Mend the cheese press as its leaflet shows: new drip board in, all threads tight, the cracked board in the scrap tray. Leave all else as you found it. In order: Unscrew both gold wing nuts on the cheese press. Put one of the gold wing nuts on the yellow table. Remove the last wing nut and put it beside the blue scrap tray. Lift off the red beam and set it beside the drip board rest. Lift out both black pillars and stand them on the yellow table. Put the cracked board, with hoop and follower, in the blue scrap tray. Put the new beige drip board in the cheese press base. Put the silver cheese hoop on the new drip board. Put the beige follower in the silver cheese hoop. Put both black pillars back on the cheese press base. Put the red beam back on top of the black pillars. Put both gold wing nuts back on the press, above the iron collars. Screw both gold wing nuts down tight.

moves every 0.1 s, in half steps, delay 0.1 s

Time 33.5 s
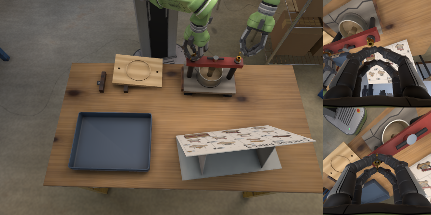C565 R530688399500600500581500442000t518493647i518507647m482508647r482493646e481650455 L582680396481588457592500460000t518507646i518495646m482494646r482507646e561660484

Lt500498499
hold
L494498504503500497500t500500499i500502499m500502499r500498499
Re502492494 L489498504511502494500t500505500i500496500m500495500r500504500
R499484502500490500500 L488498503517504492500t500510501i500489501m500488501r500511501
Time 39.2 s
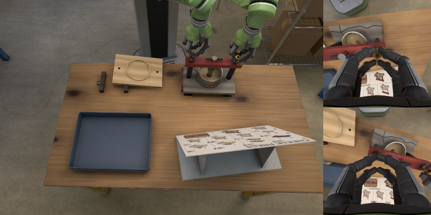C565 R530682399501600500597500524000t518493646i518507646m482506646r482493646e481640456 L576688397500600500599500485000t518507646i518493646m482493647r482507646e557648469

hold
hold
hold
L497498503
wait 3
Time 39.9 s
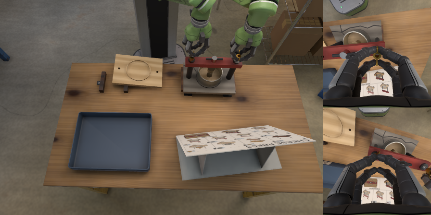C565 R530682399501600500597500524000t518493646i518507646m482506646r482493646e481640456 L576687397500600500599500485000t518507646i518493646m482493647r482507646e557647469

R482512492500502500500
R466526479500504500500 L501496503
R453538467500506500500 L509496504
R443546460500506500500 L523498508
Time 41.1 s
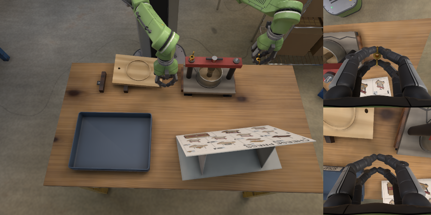C565 R498709376501600501600499508000t518493646i518507646m482506646r482493646e467652447 L607707406499600500600501491000t518507646i518493646m482493647r482507646e570654472

R443558460498510499500 L576562526499494497500
R446560464498510499500 L572564525498494499500
R453566469498508499500 L565572521498496499500
R461570474498508499500 L555578519499496497500
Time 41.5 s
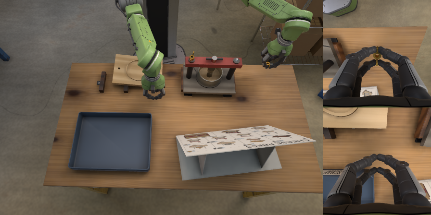C565 R486723368502600501600498501000t518493646i518507646m482506646r482493646e463655441 L624721410499600501600501495000t518507646i518493646m482493647r482507646e578656472

R474568484497506501500 L537578516499496497500
R486560492497504501500 L520568509
R492544499498504499500 L507550505499498497500
R497526501 L499528502
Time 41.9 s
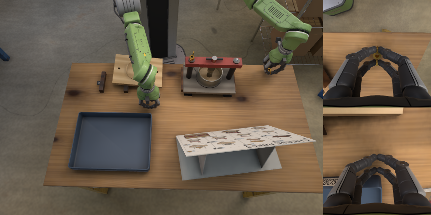C565 R483736365501600501600499496000t518493646i518507646m482506646r482493646e463657438 L630737412499600501600501497000t518507646i518493646m482493647r482507646e582657471

R498512504i500496499
L497500503
Rt500503499
hold
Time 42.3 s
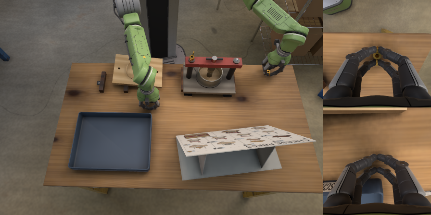C565 R482738365502600500600498496000t518493646i518506646m482506646r482493646e463658438 L629738412500600500600500497000t518507646i518493646m482493647r482507646e582657471

hold
R501470503t500501499i500498499m500498499r500502499 Lt500494497i500510496m500511495r500490496
R504440506500504500500t500496500i500503500m500503500r500497500 L497498501t500501500i500501500m500501500r500499500
R512416512500508500500t500491500i500509500m500509500r500492500 Li500499500m500499500r500501500
R520406519500508500500t500490501i500511501m500510501r500491501 Lt500501500i500498500m500498500r500501500
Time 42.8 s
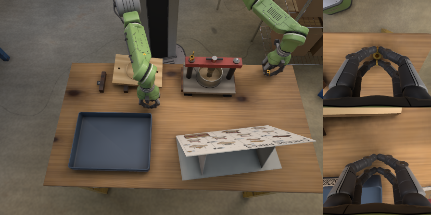C565 R483730366502600500600498494000t518491646i518508646m482507646r482492646e463657441 L629738412500600500600500497001t518509646i518492647m482492647r482508647e582657471

R532402527502510501500e513472514 L498498504t500501500i500498500m500498500r500502500e502498496
R543408536502512501500e518470514 L499492502t500502500i500497500m500497500r500502500e502496496
R552416542502512501500i500501500r500498500 L499468502t500508500i500492500m500492500r500508500
R558424547502512501500m500501500 L497446501t500506500i500493500r500507500
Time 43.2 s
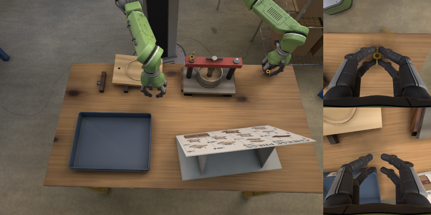C565 R491710371502600499599498486018t518483647i518517647m482516647r482484647e465652446 L629737412500600501600500497005t518511646i518489647m482489647r482511647e582657471

R561428550502512501500 L497452503
R564430554502514501500 L497470503t500501500m500498500
R564432554502514501500 L497482501
R567432553502512501500 L497486501
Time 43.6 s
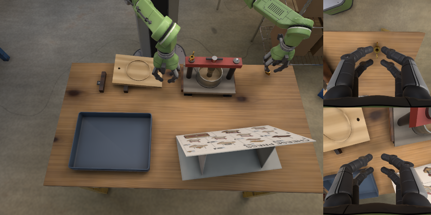C565 R505695382501600499597499477018t518483647i518517647m482517647r482483647e471648450 L629728412500600500600500497017t518516646i518483647m482483647r482517647e581657472

R567434553502512501500 L499494502
R564436554502512501500 L498502504
R562446553502510501500 L497506503
R557462549500506500500e527462514 L497508501e502500496
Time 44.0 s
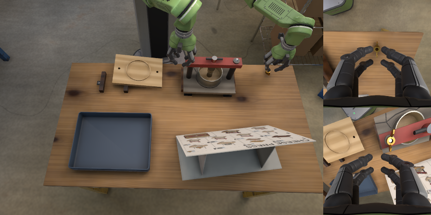C565 R520681392500600499595500468018t518483647i518517647m482517647r482483647e477641453 L630728412500600500600500497017t518516646i518483647m482483647r482517647e581657472

R541492535501504498500e517482512 L497510501
R523518523503504499500 L497508501
R509518510
R501504503
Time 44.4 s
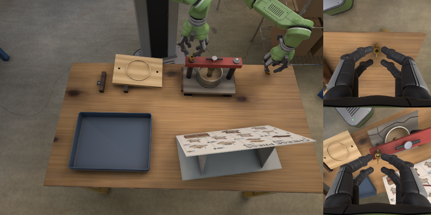C565 R528681399500600500594500465018t518483647i518517647m482517647r482483647e480640455 L630730412500600500600500497017t518516646i518483647m482483647r482517647e581658472

hold
hold
hold
hold
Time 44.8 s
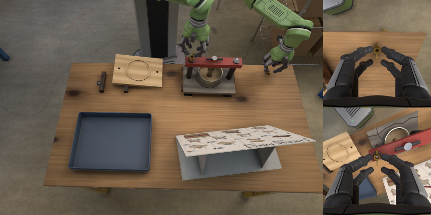C565 R528681399500600500594500465018t518483647i518517647m482517647r482483647e480640456 L629730412500600500600500497017t518516646i518483647m482483647r482517647e581658472

R497518503498502499500
R495536502
R497542503
R497536501
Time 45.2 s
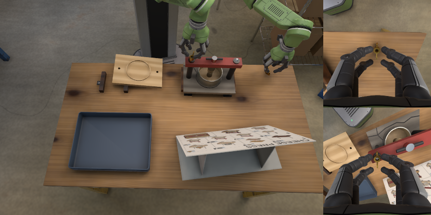C565 R528686399500600500593500464018t518483647i518517647m482517647r482483647e479645456 L630730412500600500600500497017t518516646i518483647m482483647r482517647e581658472

R497520501
R497506503
hold
hold
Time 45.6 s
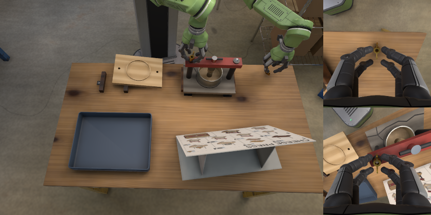C565 R528691399500600500593500464018t518483647i518517647m482517647r482483647e479647457 L630730412500600500600500497017t518516646i518483647m482483647r482517647e581658472

Rt500504500i500497500m500497500r500503500
Rt500506500i500494500m500495500r500505500
Rt500506500m500495500r500505500
Rt500506500i500494500m500495500r500506500
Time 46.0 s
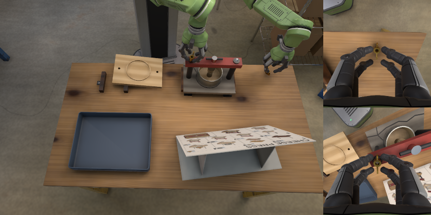C565 R528690399500600500593500464011t518487647i518514647m482514647r482486647e479647457 L630730412500600500600500497017t518516646i518483647m482483647r482517647e581658472

Rt500506500i500494500m500495500r500506500
Rt500506500i500494500m500495500r500506500
Rt500505500i500497500m500495500r500506500
Rt500503499i500497499m500498499r500502499
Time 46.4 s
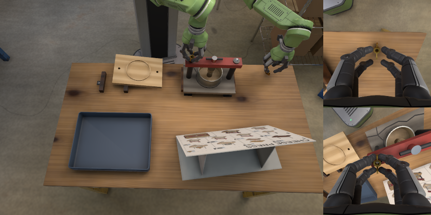C565 R528690399500600500593500464001t518492648i518509648m482509647r482492648e479647457 L630730412500600500600500497017t518516646i518483647m482483647r482517647e581658472

R497498501t500507496i500489494m500491495r500509495
R497488501t500512493i500481490m500483491r500516491
R497478501t500515492i500478488m500479489r500520489
R497476501m500480490
Rt500514493
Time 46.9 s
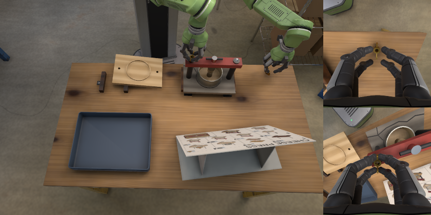C565 R528690399500600500593500464000t518494647i518508647m482508646r482493646e479646457 L630731412500600501600500497017t518516646i518483647m482483647r482517647e581658472

Rr500518490
Ri500479489r500519490
hold
hold
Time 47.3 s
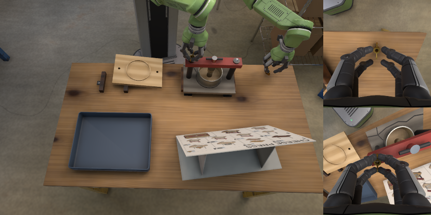C565 R528689399500600500593500464000t518494647i518508647m482508647r482493646e479646457 L630730412500600500600500497017t518516646i518483647m482483647r482517647e581658472

hold
R497492503
R497496503498496499500
R497496503500470500500
R497496501500440500500
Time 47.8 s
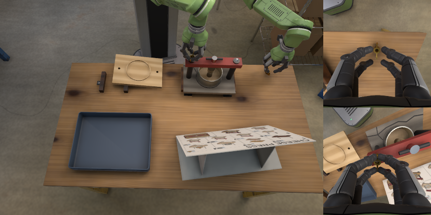C565 R528689399500600499596500473000t518494647i518508647m482508646r482493646e479646457 L630730412500600500600500497017t518516646i518483647m482483647r482517647e581658472

R497494501500420500500
R497494503500406500500
R497494503500400500500
R497494503500398500500
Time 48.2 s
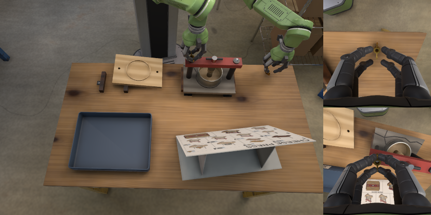C565 R528689399501600500592500538000t519494647i518508647m482508646r482493646e479643457 L630730412500600500600500497017t518516646i518483647m482483647r482517647e581658472

R498494504500400500500
R498494504500406500500
R498494504500414500500
R496494505500424500500
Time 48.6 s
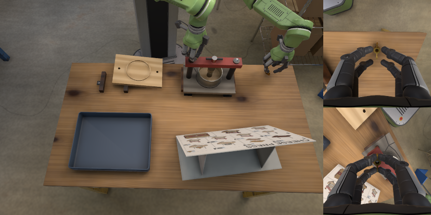C565 R528689399500600500546500589000t518494647i518508647m482508646r482493646e478639457 L630730412500600500600500497017t518516646i518483647m482483647r482517647e581658472

R496494505500436500500
R498494506500448500500
R496494505500464500500
R496492505500478500500
